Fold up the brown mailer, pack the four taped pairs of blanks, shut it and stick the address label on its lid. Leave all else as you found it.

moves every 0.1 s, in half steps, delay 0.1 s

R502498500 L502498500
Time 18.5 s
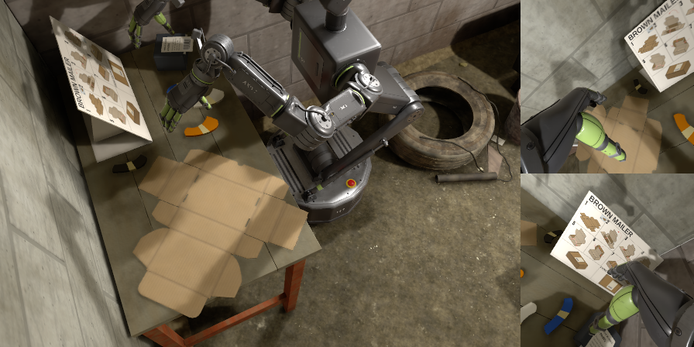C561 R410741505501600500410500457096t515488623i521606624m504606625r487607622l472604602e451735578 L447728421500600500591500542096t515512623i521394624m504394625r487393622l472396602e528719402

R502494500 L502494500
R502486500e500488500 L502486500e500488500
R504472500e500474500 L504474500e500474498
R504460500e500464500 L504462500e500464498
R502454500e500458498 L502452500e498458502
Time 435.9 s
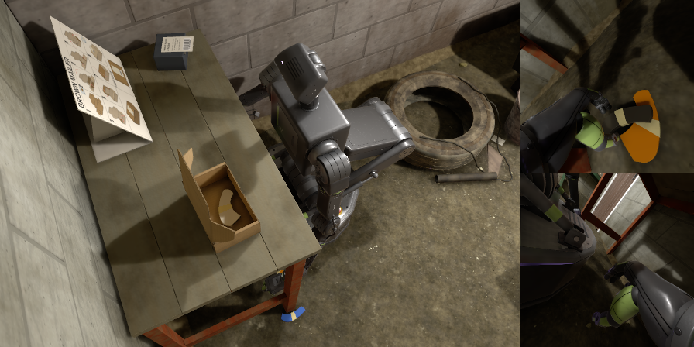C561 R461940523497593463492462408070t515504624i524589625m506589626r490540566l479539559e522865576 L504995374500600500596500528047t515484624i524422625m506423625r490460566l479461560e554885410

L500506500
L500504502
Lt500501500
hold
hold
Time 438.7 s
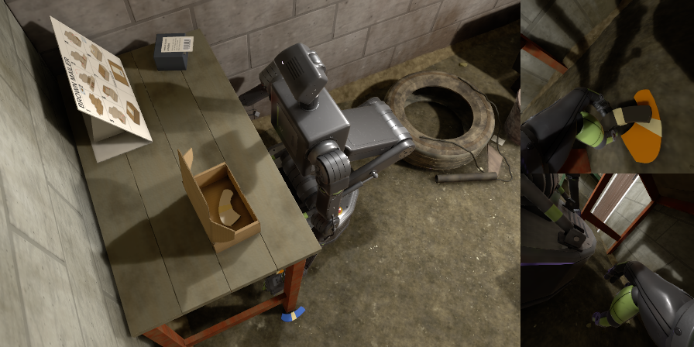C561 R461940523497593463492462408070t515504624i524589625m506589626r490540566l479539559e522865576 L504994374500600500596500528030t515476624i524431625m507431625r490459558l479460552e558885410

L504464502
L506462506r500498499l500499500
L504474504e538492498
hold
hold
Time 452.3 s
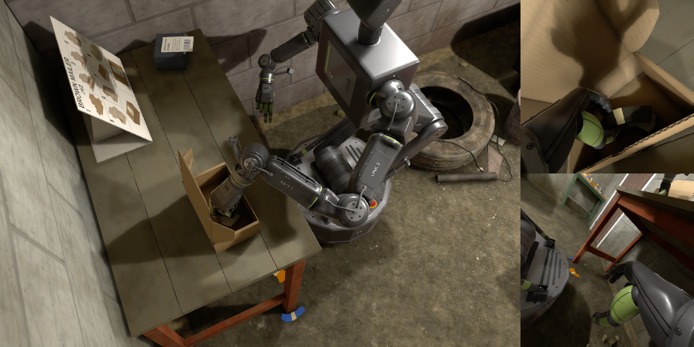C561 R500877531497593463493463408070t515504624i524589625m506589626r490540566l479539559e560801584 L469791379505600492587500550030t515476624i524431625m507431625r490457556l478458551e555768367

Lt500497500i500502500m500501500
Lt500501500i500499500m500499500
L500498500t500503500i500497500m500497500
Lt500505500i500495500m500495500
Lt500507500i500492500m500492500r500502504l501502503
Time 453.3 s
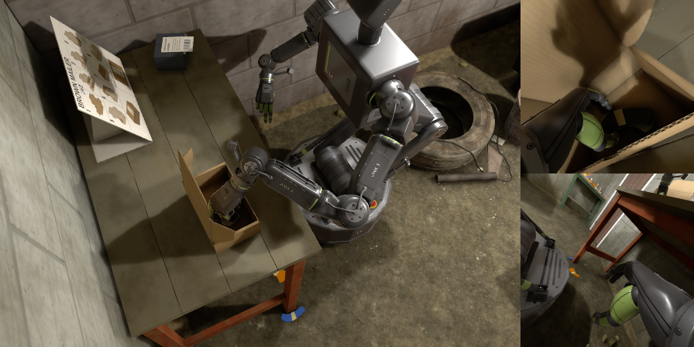C561 R500877531497593463493463408070t515504624i524589625m506589626r490540566l479539559e560801584 L469792379504600493587500550047t515484624i524422625m506422625r490459562l478460555e555769367

Lr500500502l501501503
Lr500500502
hold
Lr500501501l500500501
L500492500
L504458500
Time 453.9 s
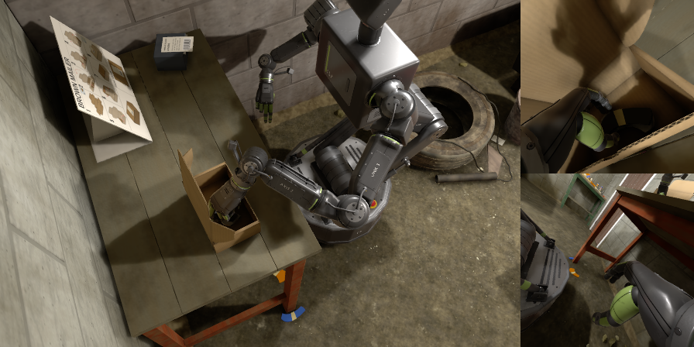C561 R500877531497593463493463408070t515504624i524589625m506589626r490540566l479539559e560801584 L469792379505600493587500550047t515484624i524422625m506422625r490460566l479461559e555768367

L508420502
L516406508
L528414512
L554434516502500500500e518470482
L580456517506500502500e548474468
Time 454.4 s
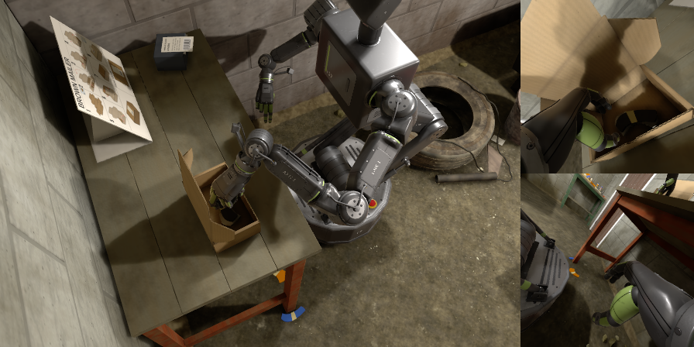C561 R500877531497593463493463408070t515504624i524589625m506589626r490540566l479539559e560801584 L476771382504600493587500549047t515484624i524422625m506422625r490460566l479461560e554759365

L594478507516500508500e586488457
L600492495528502514500e616502457
L600500485534502516500
L598502483534500512500
L594504489528496498500
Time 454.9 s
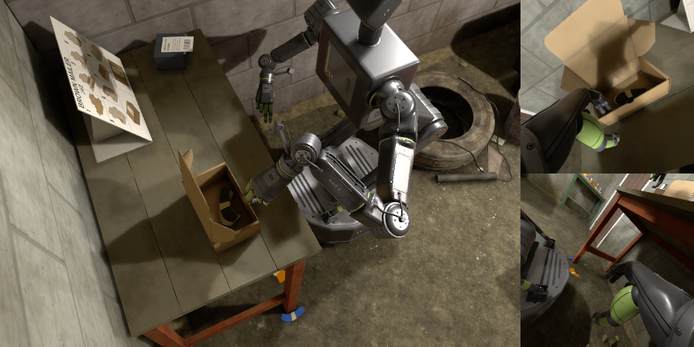C561 R500877531497593463493463408070t515504624i524589625m506589626r490540566l479539559e560801584 L502768382492599515587499549047t515484624i524422625m506422625r490460566l479461560e586759355

L588508497522492482500
L586518501520488474500
L588528503518488470500
L590536503518488468500
L592544505518488468500
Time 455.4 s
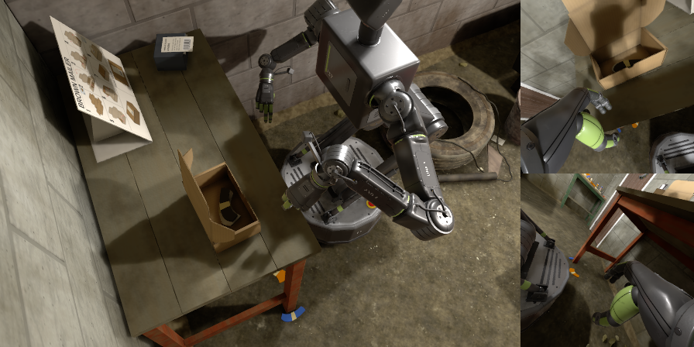C561 R500877531497593463493463408070t515504624i524589625m506589626r490540566l479539559e560801584 L528774383511594533579471554047t515484624i524422625m506422625r490460566l479461560e607752355

L592550505518488470500
L592556507516488470500
L590564507516488470500
L584568507516488470500
L578572507516488470500
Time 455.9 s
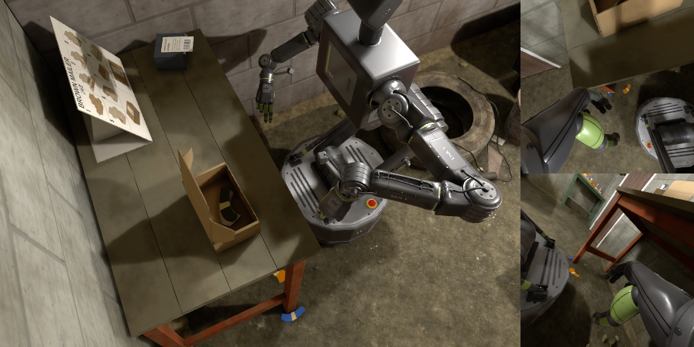C561 R500876531497593463493462408070t515504624i524589625m506589626r490540566l479539559e560801584 L554790385531581550560443556047t515484624i524422625m506422625r490460566l479461560e629735363

L574574505516488470500
L568576503516486470500
L560578501516488470500
L550580500516488470500
L540580498516488470500t500506500i500494500m500494500
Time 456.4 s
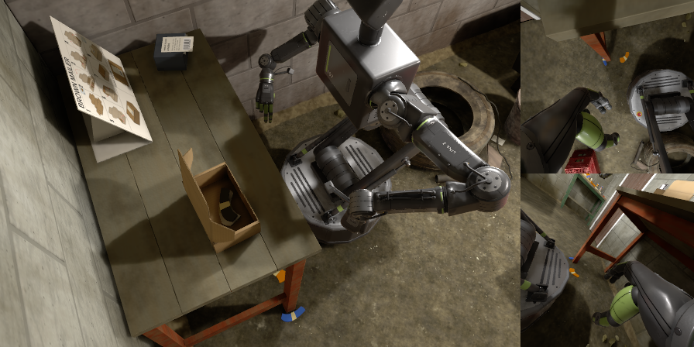C561 R500877531497593463493463408070t515504624i524589625m506589626r490540566l479539559e560801584 L572811387544560566534420550047t515484624i524422625m506422625r490460566l479461560e629732363

L528578496514488472500t500507500i500493500m500492500
L518576494510490476500
L510572494494492492500
L506570494476494510500
L504568496468496518500
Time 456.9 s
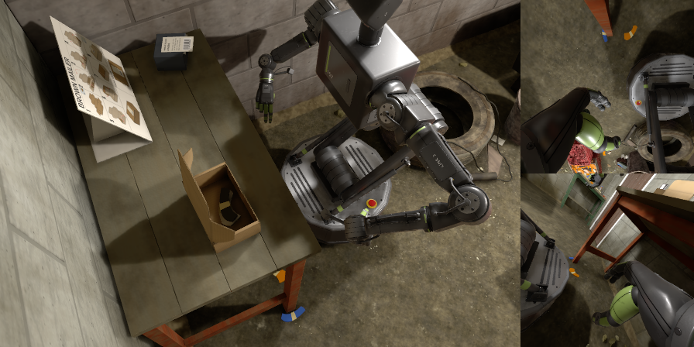C561 R500876531497593463493463407070t515504624i524589625m506589626r490540566l479539559e560801584 L577832385544555571519417552061t515491624i524415625m506415625r490460566l479461560e625743360

L502570496466498518500
L502576496468498518500
L502580496468496518500
L500582496468496518500
L500582496468498518500
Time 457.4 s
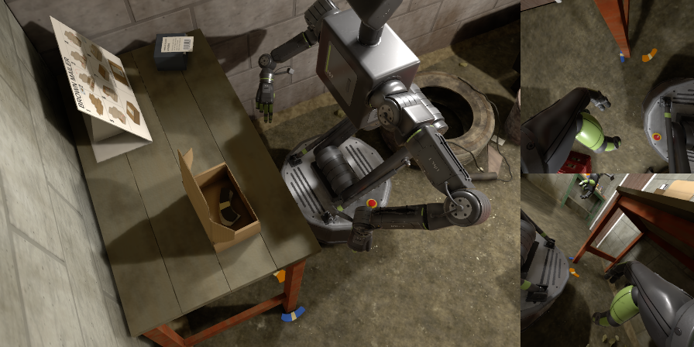C561 R500877531497593463493463408070t515504624i524589625m506589626r490540566l479539559e560801584 L577854383531580552529440575061t515491624i524415625m506414625r490460566l479461560e624749360

L498586496468498518500
L496590496466496518500
L494594496466496518500
L490596494468496520500
L488598494468496518500
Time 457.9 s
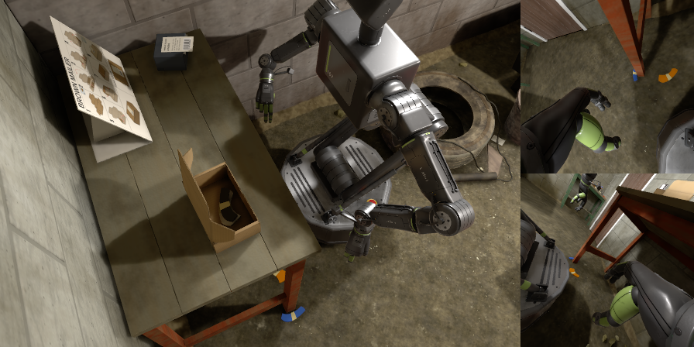C561 R500877531497593463493463408070t515504624i524589625m506589626r490540566l479539559e560801584 L576880381515595527534470589061t515491624i524415625m506414625r490460566l479461560e622771364

L486600494466496518500e486602548
L484602492466496518500e482604558
L480596492468498518500e479598566
L488558496480498510500
L496518498
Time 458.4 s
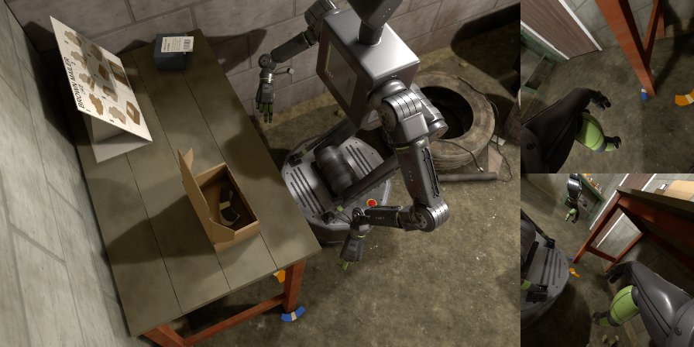C561 R500876531497593463493463408070t515504624i524589625m506589626r490540566l479539559e560801584 L572905380500600502534498594061t515491624i524415625m506414625r490460566l479461560e618795378

L498500496496500500500
hold
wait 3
L498500498
L498498498
L498498498
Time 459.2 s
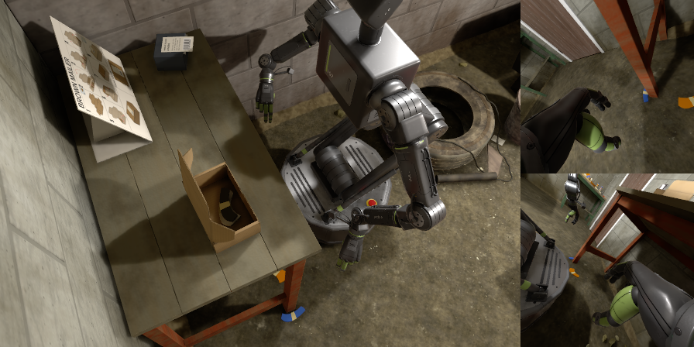C561 R500877531497593463493463408070t515504624i524589625m506589626r490540566l479539559e560801584 L571905379500600500534500594061t515491624i524415625m506414625r490460566l479461560e617796379

hold
hold
hold
B503498498
B512491492
B524481484
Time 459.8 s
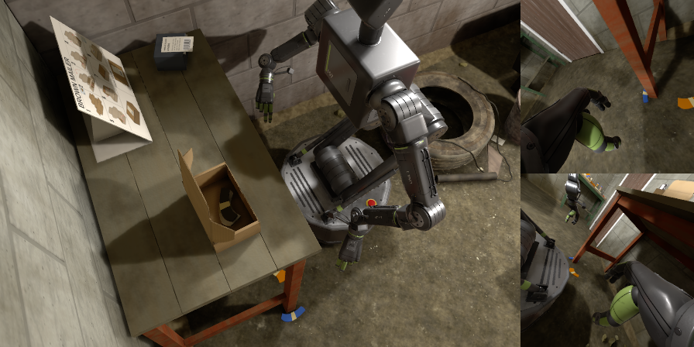C561 R499876532496593463492463408070t515504624i524589625m506589626r490540566l479539559e558801585 L568905379499600500535500594061t515491624i524415625m506414625r490460566l479461560e614796379

B534472476
B541467472
B543465470
B540467472
B533473477
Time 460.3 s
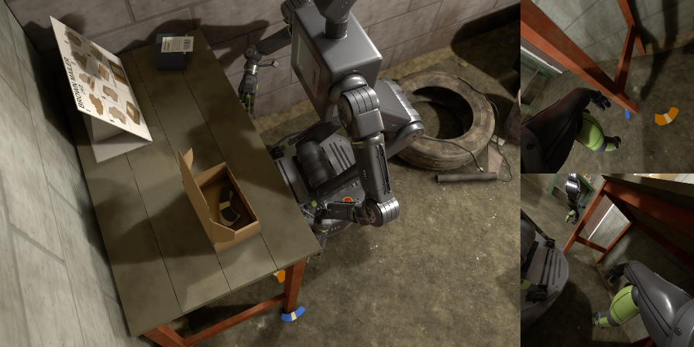C561 R476877547493593463483463409070t515504624i524589625m506589626r490540566l479539559e542801593 L530905388500600500544500590061t515491624i524415625m506414625r490460566l479461560e577796383

B524481483
B512491491
hold
hold
hold
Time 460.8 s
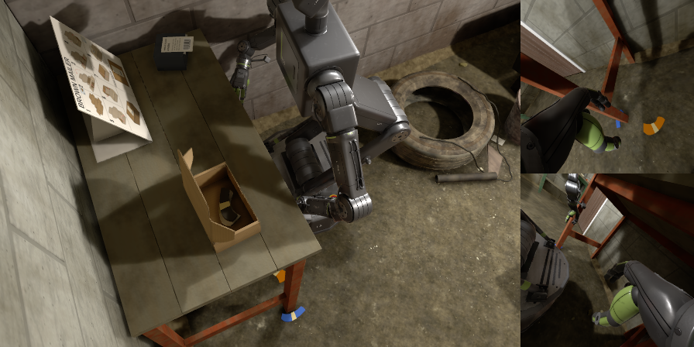C561 R471876552492593463480463409070t515504624i524589625m506589626r490540566l479539559e537801596 L520905391500600500547500588061t515491624i524415625m506414625r490460566l479461560e565796384

hold
hold
R498502500 L498500500
R500506500e502506500 L500506500e500506500
R500514500e502514500 L500514500e500514500
